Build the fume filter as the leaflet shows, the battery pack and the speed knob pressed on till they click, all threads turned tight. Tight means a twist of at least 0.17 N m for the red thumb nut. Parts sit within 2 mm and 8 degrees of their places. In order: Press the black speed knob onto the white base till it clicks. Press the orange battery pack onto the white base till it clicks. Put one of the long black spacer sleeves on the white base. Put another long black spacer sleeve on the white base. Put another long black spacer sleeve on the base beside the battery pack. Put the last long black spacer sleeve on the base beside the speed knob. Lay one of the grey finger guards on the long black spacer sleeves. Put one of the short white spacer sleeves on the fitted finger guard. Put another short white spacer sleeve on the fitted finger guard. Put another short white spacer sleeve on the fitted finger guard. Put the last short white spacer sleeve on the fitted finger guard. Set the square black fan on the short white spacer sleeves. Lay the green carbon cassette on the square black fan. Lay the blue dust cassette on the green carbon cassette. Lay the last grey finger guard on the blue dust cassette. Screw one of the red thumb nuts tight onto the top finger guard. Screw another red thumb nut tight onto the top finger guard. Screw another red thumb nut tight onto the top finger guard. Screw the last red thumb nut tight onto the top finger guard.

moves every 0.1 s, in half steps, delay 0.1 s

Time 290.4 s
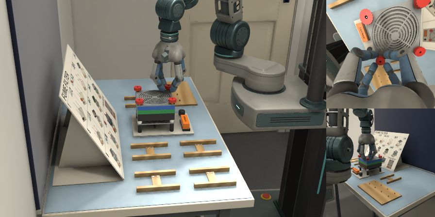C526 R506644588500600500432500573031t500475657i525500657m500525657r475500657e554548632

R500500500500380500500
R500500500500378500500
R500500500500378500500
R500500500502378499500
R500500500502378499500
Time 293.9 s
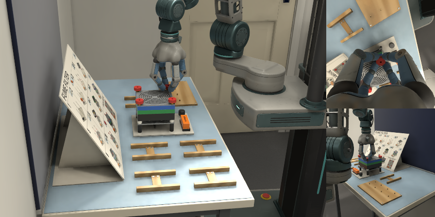C526 R506644588500600500533500405020t500482657i519500657m500520657r480500657e554548633

R499498498500622500500
R497498499500622500500
R497498499500622500500
R497498499498622501500
R497498499498622501500
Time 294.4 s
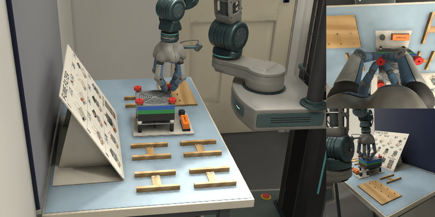C526 R507644588500600500429500430019t500481657i519500657m500520657r480500657e554548632

R498498501500622500500e498506505
R498498501500622500500
R498498501498622501500
R497498502500622500500m501485493r513500494
R497498502500624500500
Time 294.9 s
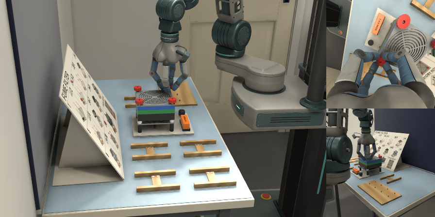C526 R506644588500600500406500533019t500482657i518500656m500520657r480500657e554548633

R498498501500624500500m501486493
R499498503500622500500i487500494m501486493
R499498503501622502500m501486493
R499498503501622502500m501486493
R499498503500622500500m501486493
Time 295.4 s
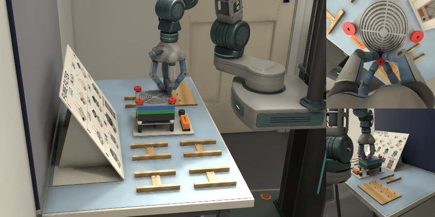C526 R506644588500600501489499599019t500482657i518500657m500520657r480500657e554548632

R501498502498616501500t500507497i490500496m501489495r510500496
R501498502500584500500t500502499i497500498m500496498r504500498
R501498502500546500500t500499500i501500500m500501500r499500500
Rt500497500i503500500m500503500r497500500
R501498502501492502500t500496500i504500500m500504500r496500500
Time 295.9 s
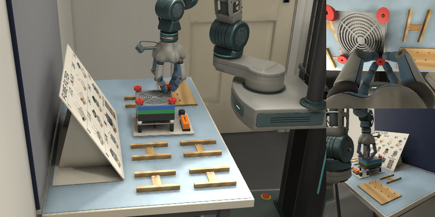C526 R506644588500600500560500580022t500480657i520500657m500521657r478500657e554548632

R500498500500446500500
R500500500500402500500m500501500r499500500
R500500500502382499500t500498500i502500500m500501500r499500500
R500500500502378499500
R500500500500378500500
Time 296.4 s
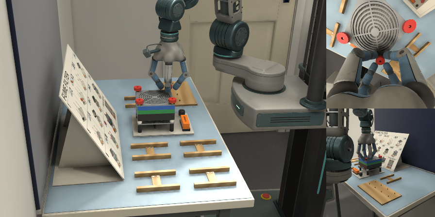C526 R506644588500600500505500600029t500476657i523500657m500524657r475500657e554548632

R500500500500378500500t500499500i501500500
R500500500500378500500
R499500498500378500500
R500500500500378500500
R500500500500378500500
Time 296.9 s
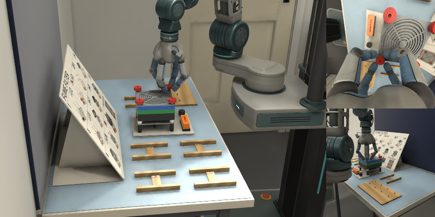C526 R506644588499600500407499537031t500475657i525500657m500525657r475500657e554548632

R500500500502378499500
R500500500502378499500
R502500499500380500500
R500500500500380500500
R500500500500378500500
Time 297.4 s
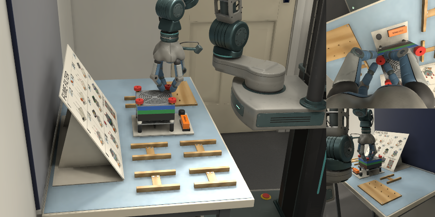C526 R506644588500600500426500433031t500475657i525500657m500525657r475500657e554548632

R500500500502378499500
R500500500502378499500
R500500500500378500500
R500500500500378500500
R500498500500378500500
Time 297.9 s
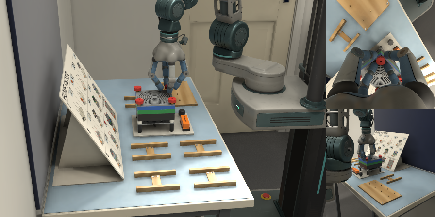C526 R506644588500600500529500404031t500475657i525500657m500525657r475500657e554548632

R500498500500378500500
R500500500500380500500
R500500500500380500500
R500500500500378500500
R500500500500378500500
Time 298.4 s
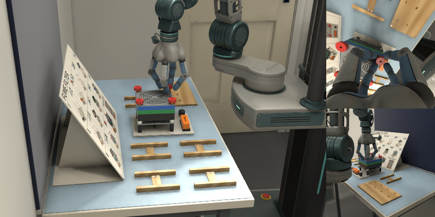C526 R506644588500600500599500484031t500475657i525500657m500525657r475500657e554548632

R500500500500386500500t500505500i496500500m500496500r505500500
R500500500498420501500
R500500500498460501500m500496500r505500500
R501500502500486500500t500505500i496500500m500496500r505500500
Rt500505500i496500500m500496500r505500500
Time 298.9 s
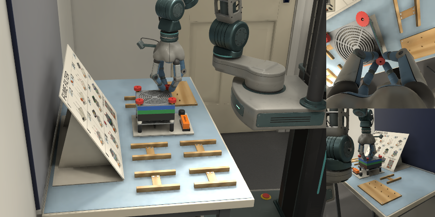C526 R506644588500600500584500553023t500479657i521500657m500521657r479500658e554548632

R500500500t500500501m500495500r500500499e501508506
Rt500502499i498500499m500497499r504500498
Rt500505497i492500496m500491495r510500495
Rt500510495i488500494m500488493r516500493
Rt500508496i491500496m500490495r512500495
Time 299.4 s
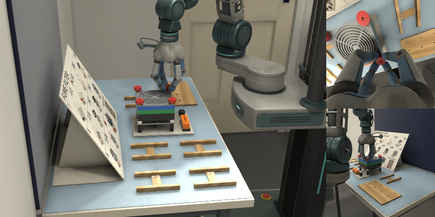C526 R506644588500600500584500554019t500481657i519500657m500519657r481500657e554549633

Ri491500496
R500500500500528500500
R500500500500574500500
R500500500500608500500
R500500500500620500500t500508496i489500494m500488494r513500494
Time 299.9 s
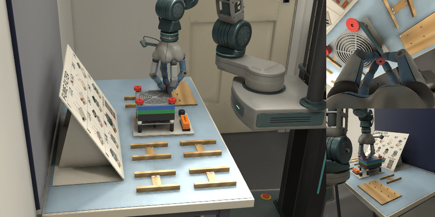C526 R506644588500600500598500521019t500482657i519500657m500519657r481500657e554549633

R500500500500622500500t500509496i487500494m500487494r515500493
R500500500500622500500t500510495i487500493m500486493r515500492
R500498500500622500500
R500498500500622500500
R500500500500622500500
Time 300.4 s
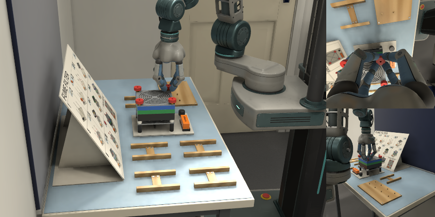C526 R506644588500600500562500421018t500482657i518500657m500519657r482500657e554548633

R500498500500622500500
R500498500500622500500
R498498501500622500500
R498498501500622500500
R500498500500622500500
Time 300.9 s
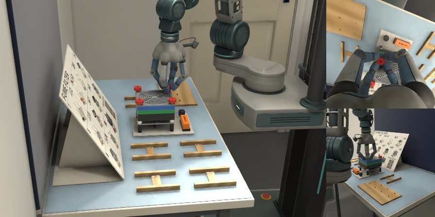C526 R506644588500600500456500410018t500482657i519500657m500519657r482500657e554548633

R500498500500622500500
R498498501498622501500
R498498501498622501500
R498498501500622500500
R498498501500622500500
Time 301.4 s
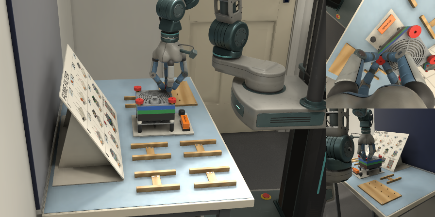C526 R506644588500600500400500501018t500482657i519500657m500519657r482500657e554548632

R498498501498622501500
R498498501498622501500e500508509
R498498501500622500500
R500498500498622501500
R498498501500622500500
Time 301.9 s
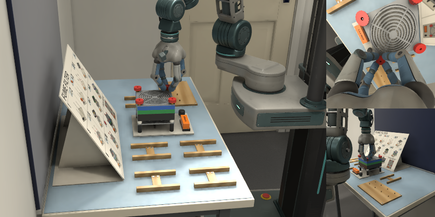C526 R506644588500600500457500591018t500482657i519500656m500519657r481500657e554548632

R498498501498622501500
R498498501500622500500
R500498500500602500500t500505498i493500497m500493497r508500497
R500498500501564502500t500499500i501500500m500499500r501500500
R500498500501528502500t500498500i502500500m500502500r498500500
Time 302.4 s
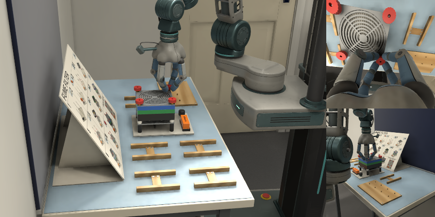C526 R506644588500600500554500584019t500481657i519500656m500519657r481500657e554548632

R500498500500504500500t500496500i504500500m500504500r496500500
R498500501500468500500t500496499i504500499m500504499r496500499
R500500500500422500500t500497500i503500500
R502500499500390500500i501500500
R500500500500380500500t500499500m500501500r499500500
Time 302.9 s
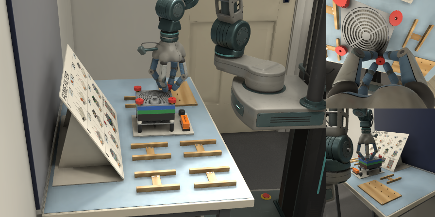C526 R506644588500600500526500596028t500476657i523500656m500523657r477500657e554548633

R501500502500378500500i501500501m500501501
R500500500502378499500m500501501r499500501
R500500500502378499500t500499501i502500501
R500500500500378500500m500501500r499500500
R500500500500378500500
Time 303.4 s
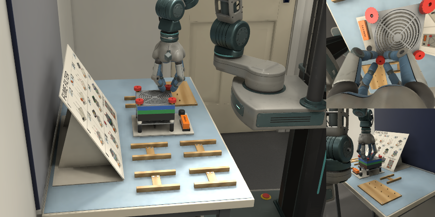C526 R506644588500600501432499574030t500476657i524500657m500525658r475500658e554548632

R500500500500378500500
R500500500502378499500
R500500500502378499500
R500500500500378500500
R500500500500378500500
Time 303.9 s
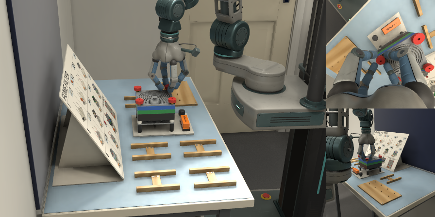C526 R506644588500600500408500460032t500475658i525500657m500525657r475500657e554548632

R500500500500380500500
R500500500502380499500
R500500500502378499500
R500498500500378500500
R500500500500378500500
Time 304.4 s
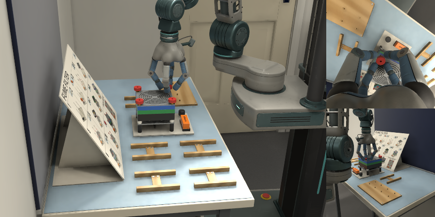C526 R506644588500600500496500400032t500475658i525500657m500525657r475500657e554548632

R500500500500378500500
R500500500500378500500
R500500500500378500500
R500500500500378500500
R500500500501380502500
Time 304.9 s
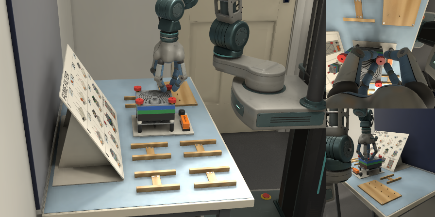C526 R506644588500600500588500453032t500475658i525500657m500525657r475500657e554548632

R500500500501380502500e503506505
R500500500500378500500
R501500502500400500500t500506500i495500500m500495500r504500500
R499500498500442500500
R500500500500476500500t500506499i495500500r504500500
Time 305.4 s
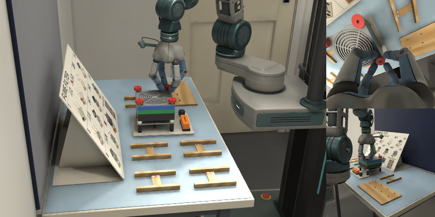C526 R506644588500600500587500549027t500477658i523500657m500524657r476500657e554548633

Rt500506499i495500500m500495500r504500500
Rt500501499i495500500m500499500r502500500
Ri499500500r501500500
Rt500505498i494500497m500493497r506500497
R500500500500526500500t500509496i489500494m500487494r512500494
R500500500500574500500t500511495i485500492m500484492r515500492
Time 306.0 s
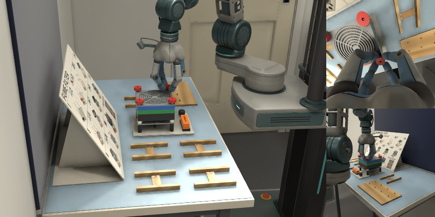C526 R506644588500600500584500554022t500480658i519500658m500521658r478500658e554548633

R502498499500610500500i486500493m500486493r514500493
R502498499500620500500i487500493
R500498500500622500500t500509496r513500494
R500498500500622500500
R499498498500622500500
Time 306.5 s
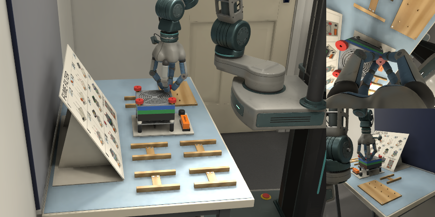C526 R506644588500600500594500466019t500481657i518500657m500520657r480500657e554548633

R499498498500622500500
R499498498501622502500
R499498498501622502500
R497498499498622501500
R497498499498622501500
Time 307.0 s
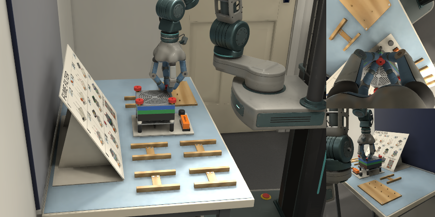C526 R506644588500600501510501401019t500481657i518500657m500520657r480500657e554548632

R497498499500622500500
R497498499500622500500
R498498501498622501500e502508508
R498498501498622501500
R498498501498622501500
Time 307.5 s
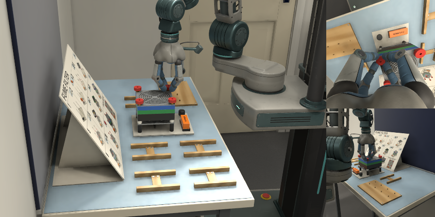C526 R506644588500600501415500447019t500481657i518500657m500519657r480500657e554548633

R497498502500624500500
R498496501500624500500
R498498501500622500500
R499498503500622500500
R499498503500622500500
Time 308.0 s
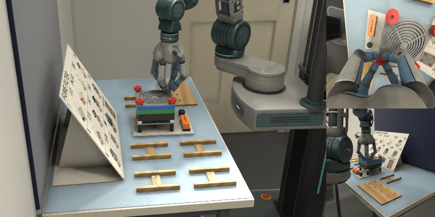C526 R506644588500600500416500554019t500481657i518500657m500520657r480500657e554548632

R499498503500622500500
R499498503501622502500
R501498502501622502500
R501498502500622500500
R501496502500602500500t500504498i494500497m500493497r506500497
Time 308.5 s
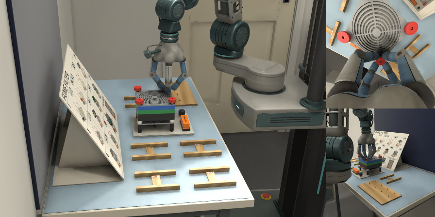C526 R506644588500600500512500599019t500481657i518500657m500520657r480500657e554548632

R501496502500564500500t500499500i499500500m500499500r499500500
R501498502500528500500t500498500i502500500m500502500r498500500
R500498500500504500500t500496500i504500500m500504500r496500500
R500498500500470500500i504500500m500504500
R500498500500422500500i503500500m500503500r497500500
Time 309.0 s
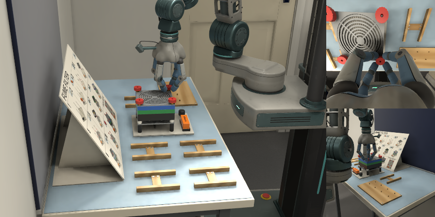C526 R506644588500600500559500580024t500478658i521500657m500522657r477500657e554548632

R500500500500390500500t500498500i503500500r499500500
R502502499500380500500t500498500m500501500
R500500500500378500500
R500500500500378500500
R500500500500378500500
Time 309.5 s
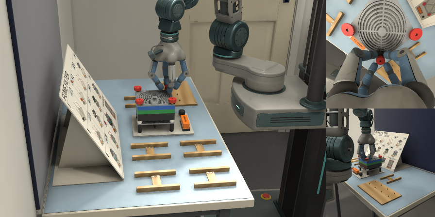C526 R506644588500600500471500596031t500475657i525500657m500525658r475500657e554548632

R500500500500378500500
R500500500500378500500
R500500500500378500500
R500500500502378499500
R500500500502378499500
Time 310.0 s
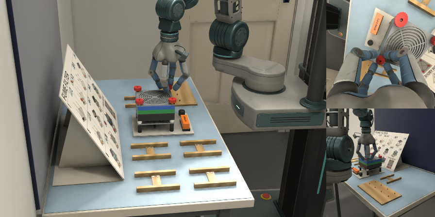C526 R506644588500600500401500516031t500475657i525500657m500525658r475500657e554548632

R500500500500378500500
R500500500500378500500
R500500500500380500500
R500500500500380500500
R500498500500378500500
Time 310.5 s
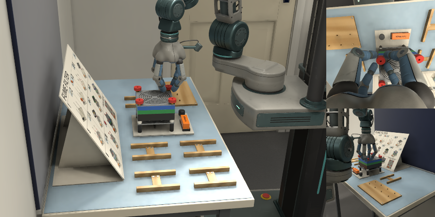C526 R506644588500600500443500418031t500475657i525500657m500525658r475500657e554548632

R501498502500378500500
R500500500501378502500
R500500500501378502500
R500500500502378499500
R500500500502378499500
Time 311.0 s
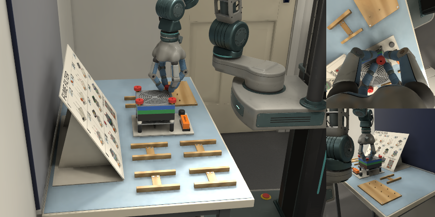C526 R506644588500600500550500413031t500475657i525500657m500525658r475500657e554548632

R500500500500378500500
R500500500500378500500
R500500500500380500500
R499500498500380500500e500506504
R500500500500402500500t500505500i496500500m500495500r504500500
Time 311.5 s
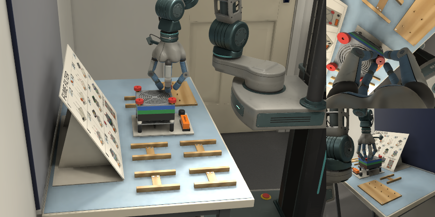C526 R506644588500600501600500507031t500475657i525500657m500525658r475500657e554548632

R501500502500442500500
R499500498498474501500t500505500i496500500m500495500r504500500
Rt500505500i495500500m500494500r504500500
Rt500505500i495500500m500499500r504500500
Rt500501500r505500500
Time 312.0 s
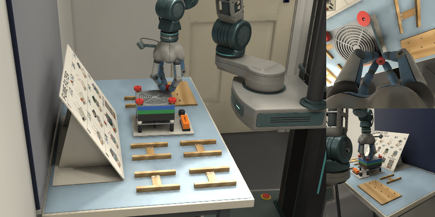C526 R506644588500600500584500554022t500480658i521500657m500521658r479500657e554548633

Rt500503499i497500499m500495498r503500499
R501500502500528500500t500506497i492500496m500488495r508500496
R500502500500574500500t500509495i487500493m500483492r512500493
R500500500500608500500t500510495i487500493r513500493
R500500500500620500500
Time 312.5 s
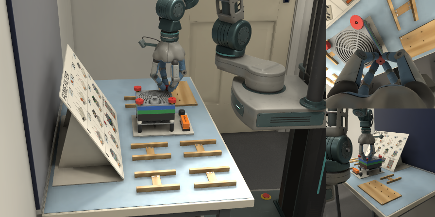C526 R506644588500600500595500532019t500482658i518500657m500519658r481500657e554548633

R500500500500622500500
R500500500500622500500
R500500500500622500500
R500498500500622500500
R499498498500622500500
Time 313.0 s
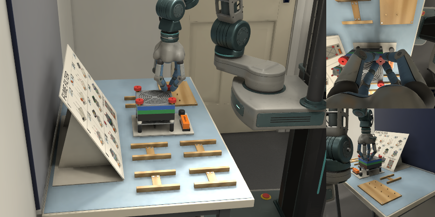C526 R506644588500600500570501429018t500482657i518500657m500519658r481500657e554548633

R499500498500622500500
R498500501498622501500
R498498501498622501500
R498498501500622500500
R497500499500622500500
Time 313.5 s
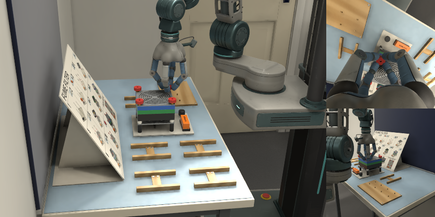C526 R506644588499600500477500403018t500482657i518500657m500519658r481500657e554548632

R498498501500622500500
R498498501500622500500
R498498501500624500500
R498498501498624501500
R498498501498622501500
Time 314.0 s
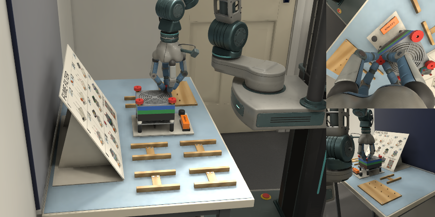C526 R506644588500600501401500490018t500482657i518500657m500519658r481500657e554547632

R498498501500622500500e499508507
R498498501500622500500
R499498503499622503500
R498500501500622500500
R498498501500624500500
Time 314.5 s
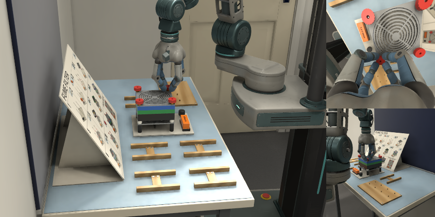C526 R506644588500600500447500585018t500482657i518500657m500519658r481500657e554548632

R498498501500624500500
R500498500500624500500
R501498502498596501500
R500498500501550502500
hold
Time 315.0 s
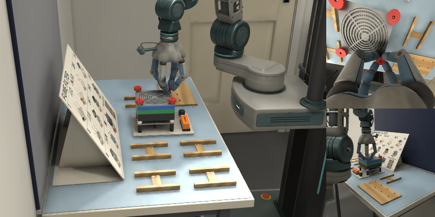C526 R506644588500600500547500588018t500482657i518500657m500519658r481500657e554548633

hold
hold
hold
Rt500507497i490500496m500489495r510500496
R500498500500500500500t500502499i497500499m500496499r503500499
Rt500499500i501500500m500501500r499500500
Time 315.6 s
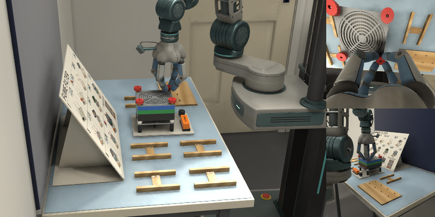C526 R506644588500600501552499585019t500481658i519500657m500519658r481500657e554548632

Rt500497500i503500500m500503500r497500500
Rt500495499i505500499m500505499r495500499
Rt500492500i508500500m500508499r492500500
Rt500494500i506500500m500506499r494500500
R501496502t500493500i508500500m500507500r493500500
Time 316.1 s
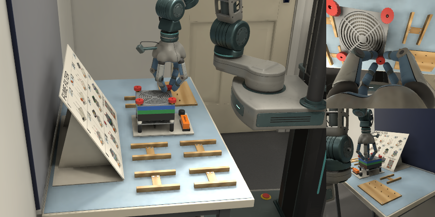C526 R506643588500600501552499585032t500474657i525500657m500525658r474500657e554548632

R501484502500496500500t500487500i513500500m500513500r488500500
R503464501498488501500i512500500r489500500
R510434501500468500500
R518414504500444500500
R526410506501420497500
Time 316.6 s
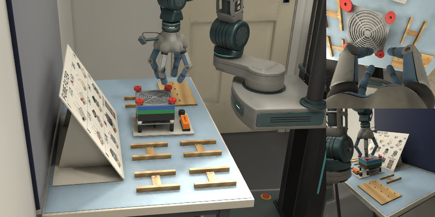C526 R508633588499600500537500593059t500461658i539500657m500539658r462500657e557547635

R530422509501406497500
R530450509502406499500
R527474508502416499500
R519490505502438499500
R511498503500462500500
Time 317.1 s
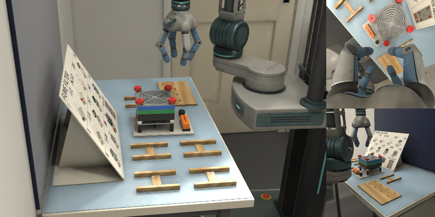C526 R515618590499600500461500592060t500460658i539500657m500539658r461500657e564546642

R505500502500484500500
hold
hold
hold
hold
